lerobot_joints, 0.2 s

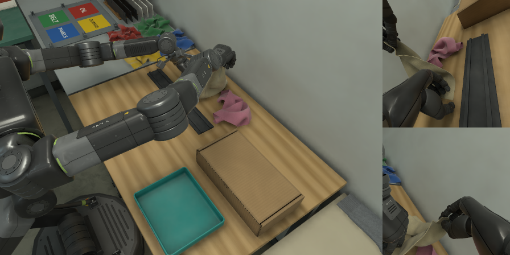R joints 110 16 -119 64 82 -17 37, 725 -19 162, 37 21 -91, 78 46 42, 0, tips 17 48 121, 27 55 126, 4 52 124, -13 48 122, -28 50 110. L joints 72 16 -56 56 72 -64 -26, 648 56 15, 1 -2 -100, -58 81 -2, 26, tips 15 -26 124, 21 -67 125, 4 -67 125, -12 -68 122, -27 -70 109. Torso joints 257. Base. Camera 152 -715 841, 35 55 -76, 84 -54 0
{"right_j1.pos": 109.9, "right_j2.pos": 16.2, "right_j3.pos": -119.3, "right_j4.pos": 63.7, "right_j5.pos": 81.6, "right_j6.pos": -16.6, "right_j7.pos": 37.2, "right_grip.pos": 0, "right_thumb_x.pos": 17.2, "right_thumb_y.pos": 48.2, "right_thumb_z.pos": 121.4, "right_index_x.pos": 26.9, "right_index_y.pos": 54.9, "right_index_z.pos": 125.9, "right_middle_x.pos": 3.7, "right_middle_y.pos": 52.1, "right_middle_z.pos": 124.4, "right_ring_x.pos": -12.7, "right_ring_y.pos": 48.2, "right_ring_z.pos": 121.8, "right_little_x.pos": -27.9, "right_little_y.pos": 50.2, "right_little_z.pos": 109.6, "left_j1.pos": 71.7, "left_j2.pos": 15.7, "left_j3.pos": -56.1, "left_j4.pos": 56.3, "left_j5.pos": 72.4, "left_j6.pos": -63.8, "left_j7.pos": -25.7, "left_grip.pos": 27, "left_thumb_x.pos": 15.3, "left_thumb_y.pos": -25.8, "left_thumb_z.pos": 124.2, "left_index_x.pos": 20.8, "left_index_y.pos": -66.8, "left_index_z.pos": 125.3, "left_middle_x.pos": 4.2, "left_middle_y.pos": -67.4, "left_middle_z.pos": 125.0, "left_ring_x.pos": -12.4, "left_ring_y.pos": -68.2, "left_ring_z.pos": 121.8, "left_little_x.pos": -27.1, "left_little_y.pos": -70.1, "left_little_z.pos": 109.3, "t1.pos": 257.1, "forward.pos": 0.0, "left.pos": 0.0, "turn_left.pos": 0.0}

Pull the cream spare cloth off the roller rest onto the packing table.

{"right_j1.pos": 109.9, "right_j2.pos": 16.2, "right_j3.pos": -119.3, "right_j4.pos": 63.5, "right_j5.pos": 81.9, "right_j6.pos": -16.6, "right_j7.pos": 36.9, "right_grip.pos": 0, "right_thumb_x.pos": 19.3, "right_thumb_y.pos": 70.3, "right_thumb_z.pos": 109.2, "right_index_x.pos": 20.1, "right_index_y.pos": 37.7, "right_index_z.pos": 118.3, "right_middle_x.pos": 4.4, "right_middle_y.pos": 45.5, "right_middle_z.pos": 120.9, "right_ring_x.pos": -12.7, "right_ring_y.pos": 48.1, "right_ring_z.pos": 121.7, "right_little_x.pos": -27.9, "right_little_y.pos": 50.1, "right_little_z.pos": 109.6, "left_j1.pos": 71.3, "left_j2.pos": 15.7, "left_j3.pos": -56.2, "left_j4.pos": 56.2, "left_j5.pos": 72.3, "left_j6.pos": -63.4, "left_j7.pos": -26.0, "left_grip.pos": 25, "left_thumb_x.pos": 14.2, "left_thumb_y.pos": -28.2, "left_thumb_z.pos": 124.9, "left_index_x.pos": 20.8, "left_index_y.pos": -66.5, "left_index_z.pos": 125.3, "left_middle_x.pos": 4.1, "left_middle_y.pos": -67.6, "left_middle_z.pos": 125.2, "left_ring_x.pos": -12.4, "left_ring_y.pos": -67.2, "left_ring_z.pos": 121.8, "left_little_x.pos": -27.2, "left_little_y.pos": -70.7, "left_little_z.pos": 109.3, "t1.pos": 256.9, "forward.pos": 0.0, "left.pos": -0.1, "turn_left.pos": 0.0}
